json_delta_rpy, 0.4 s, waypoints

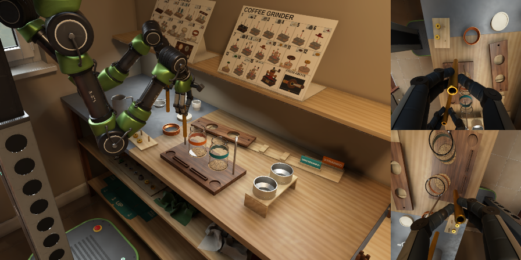R 438 -299 1072, -1 -1 -100, -95 -31 1, 4, tips 0 -10 145, 12 10 147, -12 12 146. L 477 -151 1116, -5 2 -100, 98 -17 -5, 4, tips 0 10 145, 12 -11 146, -12 -11 146. Base. Camera -253 -1091 1623, 59 62 -52, 73 -68 0

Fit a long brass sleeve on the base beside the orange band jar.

{"right": {"position": {"x": 28.2, "y": -120.0, "z": 43.7}, "rotation": {"roll": 0.2, "pitch": -2.7, "yaw": -19.5}, "grip": 0.00, "thumb": {"thumb_x": 0.0, "thumb_y": 9.3, "thumb_z": -4.5}, "index": {"index_x": 0.0, "index_y": -9.1, "index_z": -3.5}, "middle": {"middle_x": 0.0, "middle_y": -7.2, "middle_z": -2.8}}, "left": {"position": {"x": 15.3, "y": -64.7, "z": 31.9}, "rotation": {"roll": 0.0, "pitch": 0.3, "yaw": -3.3}, "grip": 0.00, "thumb": {"thumb_x": 0.0, "thumb_y": -8.4, "thumb_z": -3.6}, "index": {"index_x": 0.0, "index_y": 8.0, "index_z": -3.1}, "middle": {"middle_x": 0.0, "middle_y": 7.0, "middle_z": -2.9}}}
